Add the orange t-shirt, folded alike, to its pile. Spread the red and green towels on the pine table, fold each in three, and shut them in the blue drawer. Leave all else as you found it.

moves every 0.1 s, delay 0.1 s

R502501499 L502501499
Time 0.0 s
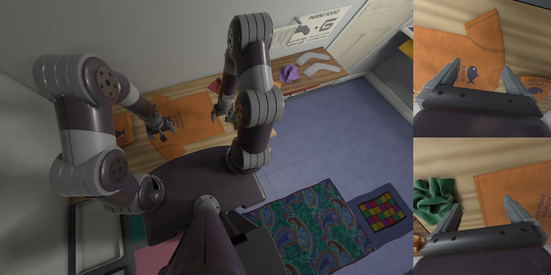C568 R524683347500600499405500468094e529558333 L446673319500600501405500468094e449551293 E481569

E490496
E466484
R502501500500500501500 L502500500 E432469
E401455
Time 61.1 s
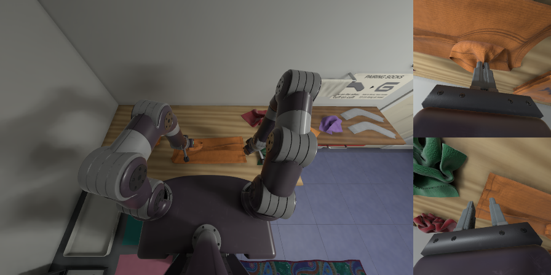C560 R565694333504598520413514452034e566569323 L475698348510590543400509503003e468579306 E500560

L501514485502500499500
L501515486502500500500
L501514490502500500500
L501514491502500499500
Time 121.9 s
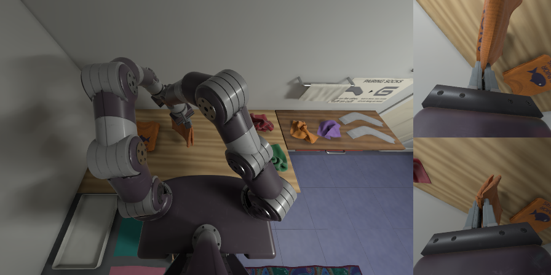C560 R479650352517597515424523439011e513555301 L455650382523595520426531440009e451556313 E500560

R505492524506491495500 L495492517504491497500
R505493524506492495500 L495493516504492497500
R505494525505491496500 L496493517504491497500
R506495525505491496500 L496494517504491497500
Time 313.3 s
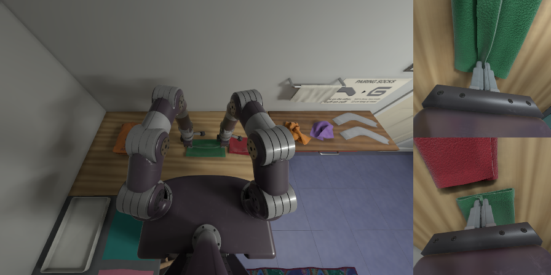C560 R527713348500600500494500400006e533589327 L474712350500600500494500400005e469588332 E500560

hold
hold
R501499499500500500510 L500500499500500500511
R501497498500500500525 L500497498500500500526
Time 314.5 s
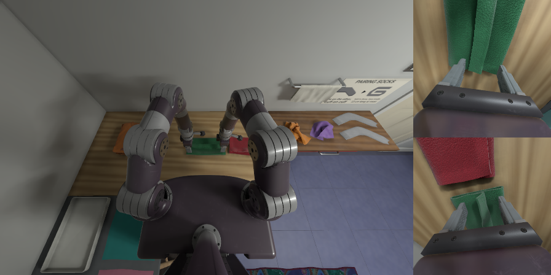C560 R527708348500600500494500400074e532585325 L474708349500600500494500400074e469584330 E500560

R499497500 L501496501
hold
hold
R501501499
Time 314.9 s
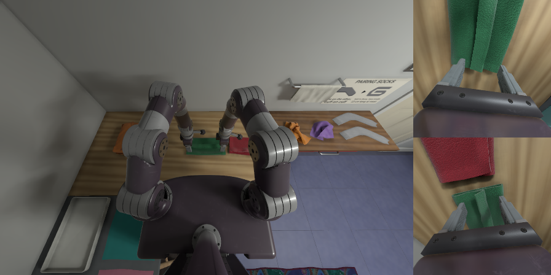C560 R526706348500600500494500400074e532583325 L474705349500600500494500400074e469582329 E500560

R501502498 L500502499
R498508494 L500508499
R496514491 L500514500
R497516493 L500516500
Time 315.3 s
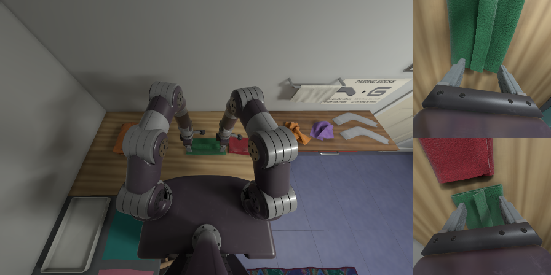C560 R526707347500600500494500400074e532585325 L474707349500600500494500400074e469583330 E500560

R500515496 L500515499
R501512498 L501512499
R501509497 L501509498
R501505493 L501505495
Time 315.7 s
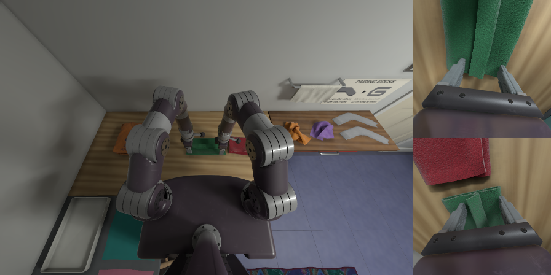C560 R525713345500600500494500400074e530590326 L474713349500600500494500400074e470589332 E500560

R501503489 L500501491
R500500490499500500500 L500497490499500501497
R500495493 L501493492498500501496
R501493491498500499500 L501492492497500500500
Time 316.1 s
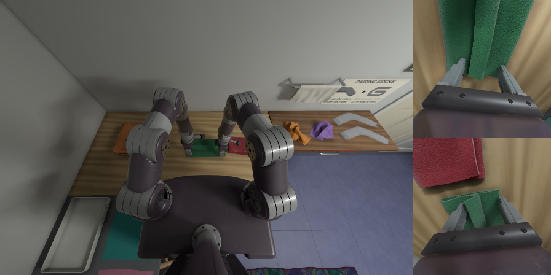C560 R525714342500600499494499400074e530589326 L474713347500600500494500400071e470589331 E500560

R501494489497500499500 L501494488497500500503
R500497486497500499500 L501497484497500501500
R500500483496500499500 L501499481496500501500
R500502482496500499500 L500501478495500501500
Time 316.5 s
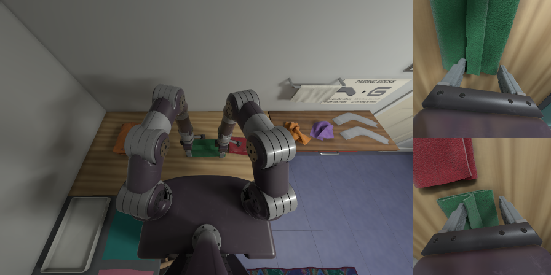C560 R525711338502600495494496400074e529587324 L474710342499600496494496400073e471586330 E500560

R500504481496500499500 L500503477495500501500
R501505483495500499500 L501504479496500501500
R501503486495500498500 L501504482496500501500
R500498487 L501500484496500501500
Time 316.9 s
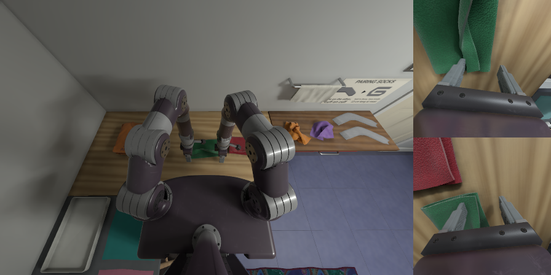C560 R525712330503599489494489401074e528587324 L474711333498599489495489401074e473586329 E500560

R500494488498500499500 L500495486497500501500
R501490491497500499500 L500490490497500501500
R501487495496500498500 L500488494496500501500
R501483497496500498500 L500485497495500502500
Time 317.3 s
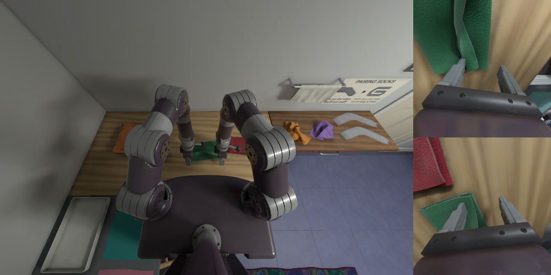C560 R525710326506599485494485401074e526585322 L474709327496599484495484401074e473584328 E500560

R501482498496500498500 L499483498496500502500
R500489499 L500489498498500501500
L500497498499500500500
R501501499499500500500
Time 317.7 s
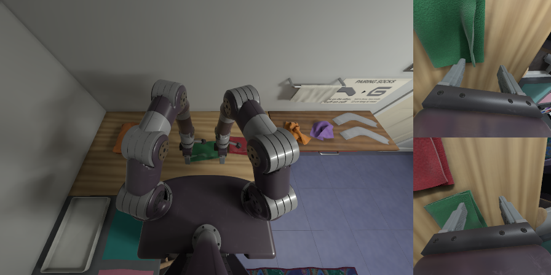C560 R525703325508598480493480402074e526580321 L473703326494598479495478402073e473579326 E500560

hold
hold
hold
hold
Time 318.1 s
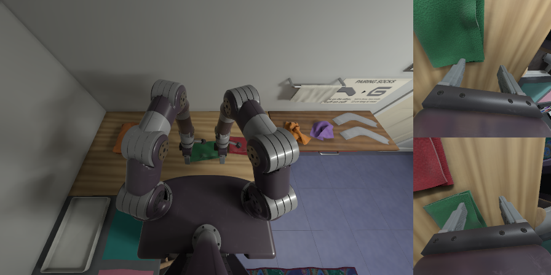C560 R525703325508597479493479402074e526580321 L473703326495597478495478403073e473579326 E500560

hold
B496499500
B488497500
B480494500
B472492500
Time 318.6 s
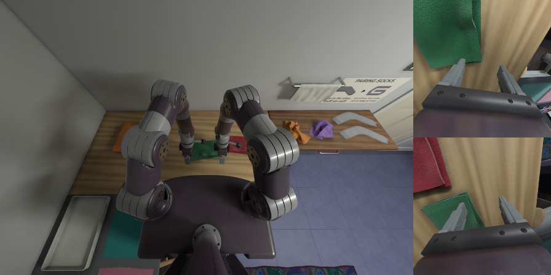C560 R525703324508597478493479402074e526580320 L473703325495597478495478403073e473579326 E500560

B464491500
B458490500
B453488500
B447486500
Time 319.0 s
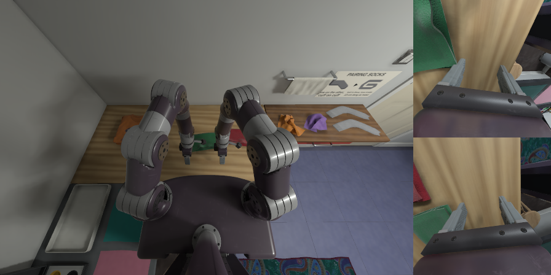C560 R525703325508597479493479402074e525580323 L473703326495597478495478403073e472579329 E500560

B441485500
B438484500
B435483500
B434482500
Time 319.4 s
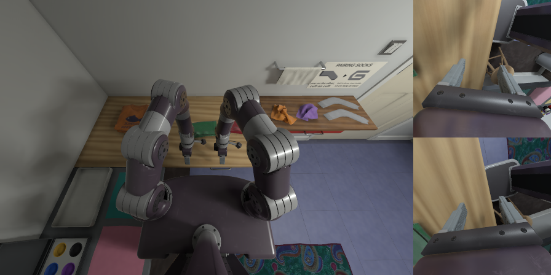C560 R525703325508597479493479402074e525580324 L473703326495597478495478403073e472579330 E500560

B434482500
B434482500
B434483500
B438484500
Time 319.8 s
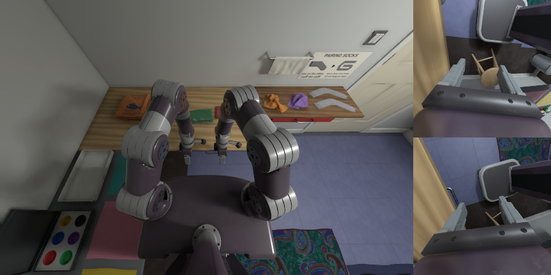C560 R525703325508597479493479402074e525580324 L473703326495597478495478403073e472579330 E500560

B442484500
B446485500
B450487500
B456488500
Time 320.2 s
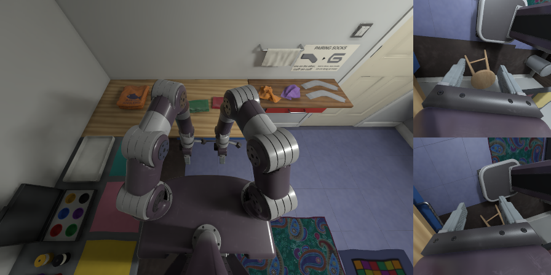C560 R524703325508597479493479402074e525580324 L473703327495597478495478403073e472579330 E500560

B464490500
B471492500
B478494500
B486497500
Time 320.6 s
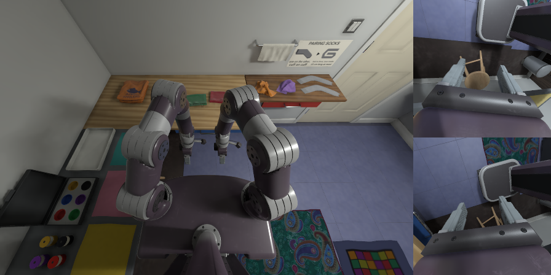C560 R524703326508597479493480402074e525580323 L473702327494598478495478403073e472579329 E500560

B494499500
hold
hold
hold
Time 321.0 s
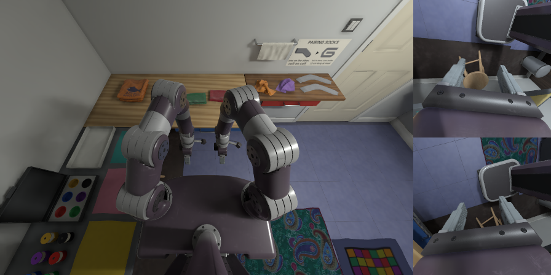C560 R525703325508597479493479402074e526580321 L473703327495597478495478403073e473579327 E500560

hold
hold
R500503502503500500500
R500506508507499501497
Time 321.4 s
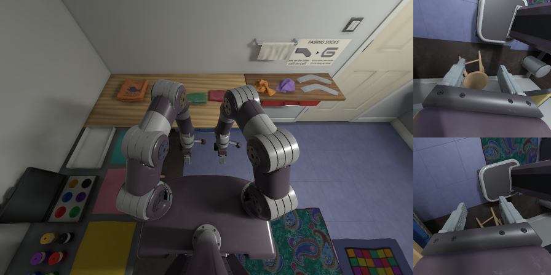C560 R525703325508598479493480402074e526580321 L473703326495597478495478403073e472579327 E500560

R500509512510499501500
R500511515513499501496
R499511516514498502500
R498511516515498503497
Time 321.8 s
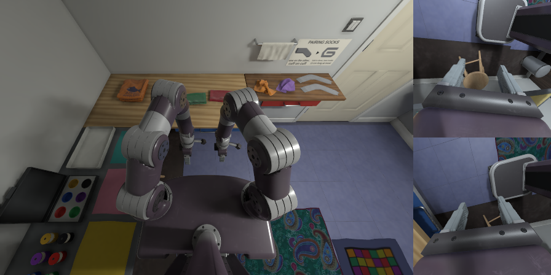C560 R525707331507600496495496400069e526582320 L473703326495597478495478403073e473579326 E500560

R498511516515499502500
R498510516514499502500
R499508513512499502500
R500506510510499501500 L500501500
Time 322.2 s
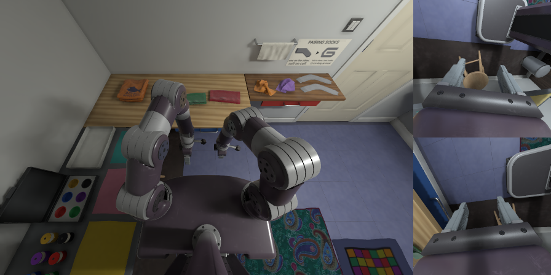C560 R524712339503599516497516401066e530589308 L473703326495597478495478403073e472579327 E500560

R501505509508499500500e504510488
R500505508507499500497e500505500
R498503504504500501497e498502502
Re498497505 Le500499499
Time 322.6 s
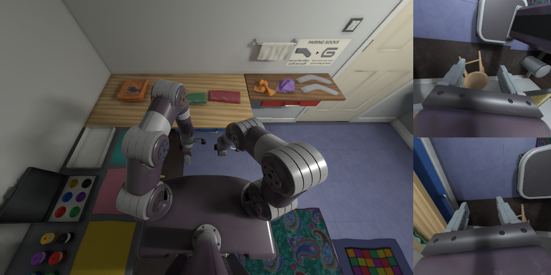C560 R524714342502596527499527404063e532594302 L473703327495597478495478403073e472579327 E500560

R500500499
Re497496508 Le500499498
hold
Re496495511 Le500499498
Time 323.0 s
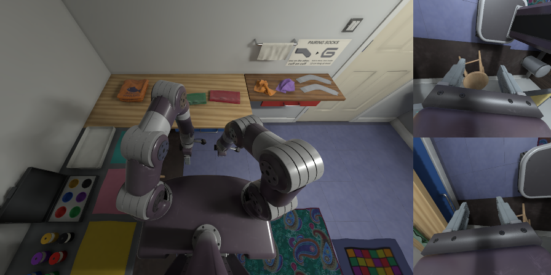C560 R523714342501596527498528404063e531594304 L473703327495597478495478403073e472580326 E500560

hold
R500502500
R499505505505499500500e499505502
R498508512511499501497e499511499
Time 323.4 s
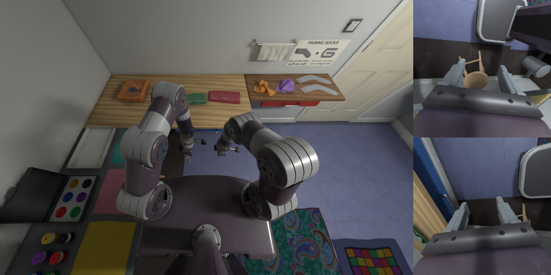C560 R524715343502596529498529404063e530593307 L473704326495597478495478403073e472580326 E500560

R497509516514499501500 Le500498501
R496509518515500500500
R494509518515500500500e492519502
R493510517515500500496e491520505 Le500500500
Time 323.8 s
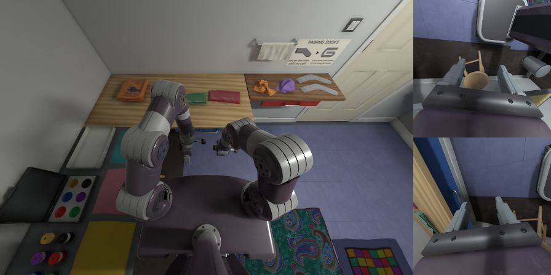C560 R522718350501588547499547412060e529600306 L473703326495597478495478403073e472579326 E500560

R492509517515500500500e491522503 Le500499501
R491509517515500500500
R490509517515500500500
R489509517515500500496
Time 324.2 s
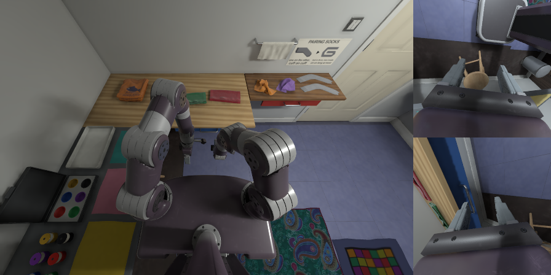C560 R518721358501576565499565424056e525609307 L473702326495597478495478403073e473578326 E500560

R488509517515500500500
R488509516515500500500
R489507514513500499500
R490506512511500499500
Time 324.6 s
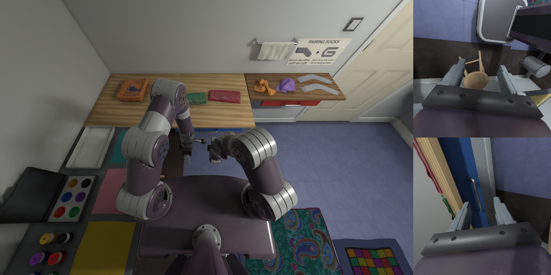C560 R513725366500560580499580440052e521622306 L473702326495597478495478403073e473578326 E500560

R492505509509500500500e502522488 Le500499501
R495504506506500500500e505517487 Le500499502
R498502502503500500500e503508494 Le500499502
R500501500
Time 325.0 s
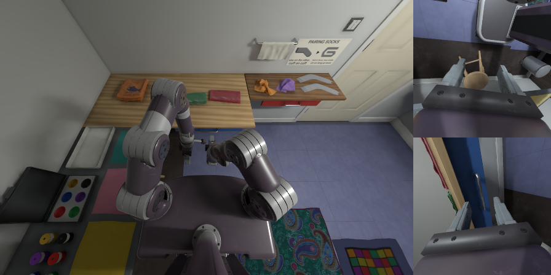C560 R510727370501550586500586450052e520632303 L473702326495597478495478403073e473578327 E500560

hold
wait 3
R500500500
hold
hold
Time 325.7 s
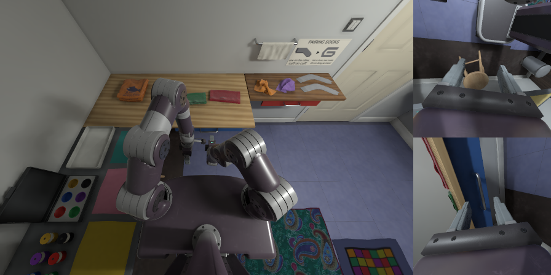C560 R510727370501550587499587450052e520633302 L473702326495597478495478403073e473578327 E500560

R497506511500500500494e503509501 Le500499501
R495512522500500500490
R495513525
R496512523500500500496
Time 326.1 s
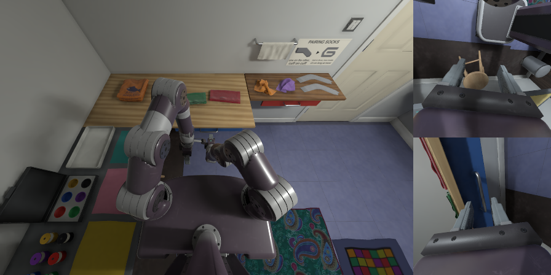C560 R508730377501550587499587450042e521637304 L473702326495597478495478403073e473578327 E500560

R497511521
R497511519
R498510517
R498509516
